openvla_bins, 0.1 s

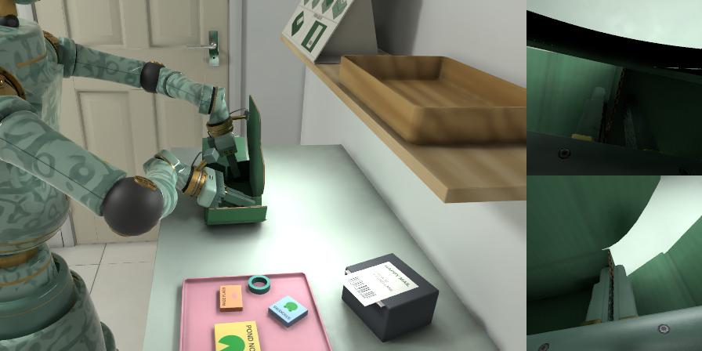R -34 62 1045, 89 35 30, 13 43 -89, 2. L -76 -14 1234, 27 85 46, 14 44 -89, 22. Base. Camera 1366, 3 -90 -43

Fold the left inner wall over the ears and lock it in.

128 128 128 128 128 128 0 127 117 125 120 130 128 40 128 128 128
